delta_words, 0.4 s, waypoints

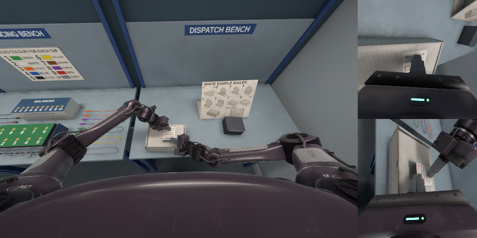R -38 679 275, -65 54 54, 0 -71 71, 0. L -66 693 356, 53 85 4, 85 -53 0, 0. Base. Camera 791, 0 85 53, 100 0 0

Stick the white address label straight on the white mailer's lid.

R down 1 away 1 tipaway 0 open 1 L up 8 near 12 tipaway 0 B500500500
